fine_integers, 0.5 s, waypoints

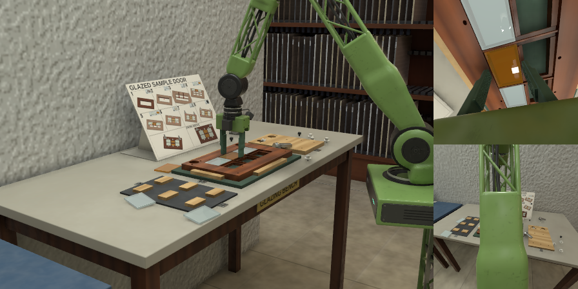R 647 -68 25, 0 0 -100, -92 40 0, 62. Base. Camera 364 1616 497, 19 -95 -25, -98 -20 0
64716,-6790,2479,-17203,26247,-6,6207,0,0,0

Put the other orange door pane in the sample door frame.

66728,-5813,4557,-15694,27263,25,9407,-12,-20,-2
